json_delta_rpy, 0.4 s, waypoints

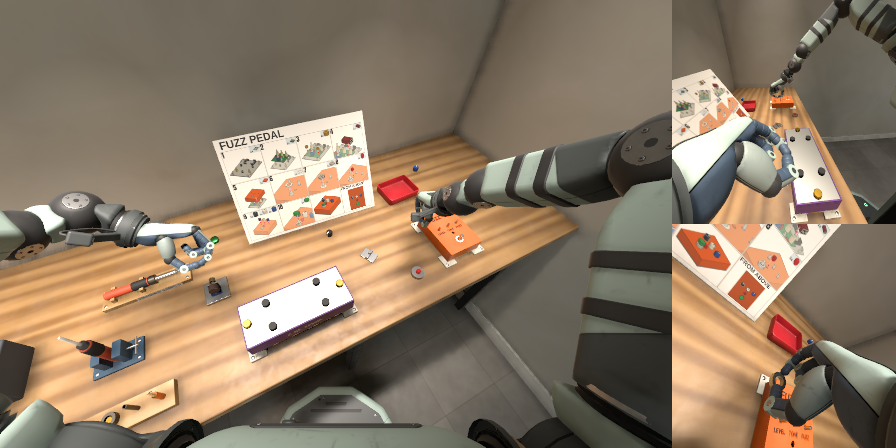R 582 -232 100, -1 0 -100, 100 8 -1, 9, tips 15 24 91, 15 53 92, 5 37 53, -8 36 47. L 356 243 231, -56 -51 -66, -66 75 -2, 0, tips 14 -33 90, 17 -43 91, 5 -36 57, -8 -35 51. Base. Head 0 52. Camera 130 2 646, 62 0 -79, 0 -100 0

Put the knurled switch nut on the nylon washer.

{"right": {"position": {"x": -22.9, "y": -91.1, "z": -2.1}, "rotation": {"roll": 0.0, "pitch": 0.0, "yaw": 0.4}, "grip": 0.00, "thumb": {"thumb_x": 0.4, "thumb_y": 3.4, "thumb_z": -1.5}, "index": {"index_x": 0.6, "index_y": -4.9, "index_z": -2.2}, "middle": {"middle_x": 0.0, "middle_y": 0.2, "middle_z": 0.7}, "ring": {"ring_x": 0.0, "ring_y": -0.3, "ring_z": 0.4}}, "left": {"position": {"x": -0.1, "y": -1.0, "z": 0.2}, "thumb": {"thumb_x": 0.0, "thumb_y": -1.1, "thumb_z": -0.6}, "index": {"index_x": -0.3, "index_y": 1.2, "index_z": -0.5}, "middle": {"middle_x": 0.0, "middle_y": 0.0, "middle_z": 0.4}, "ring": {"ring_x": 0.0, "ring_y": 0.5, "ring_z": 0.3}}, "base": {"forward": 0.0, "left": -0.1, "turn_left": 0.0}, "head": {"pan": -0.1, "tilt": 0.0}}
